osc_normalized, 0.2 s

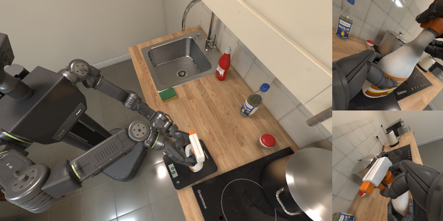R 703 100 258, 64 66 -40, 66 -74 -16, 40, tips 10 15 104, 18 67 105, 3 70 105, -11 72 102, -23 62 92. L 698 103 130, 63 -72 -28, -76 -65 -1, 49, tips 12 -8 105, 17 -70 105, 3 -71 105, -11 -71 102, -24 -68 92. Camera 717 -41 773, -29 39 -87, 90 43 -10

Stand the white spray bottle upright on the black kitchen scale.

[0.000, 0.000, 0.000, 0.000, 0.000, 0.000, 0.00, -0.026, -0.152, 0.037, 0.006, 0.100, 0.019, 0.000, 0.075, 0.013, -0.001, 0.038, 0.001, 0.000, 0.014, 0.000, 0.000, 0.000, 0.000, 0.000, 0.000, 0.000, 0.14, 0.000, 0.000, 0.000, 0.000, 0.000, 0.000, 0.000, 0.000, 0.000, 0.000, 0.000, 0.000, 0.000, 0.000, 0.000]
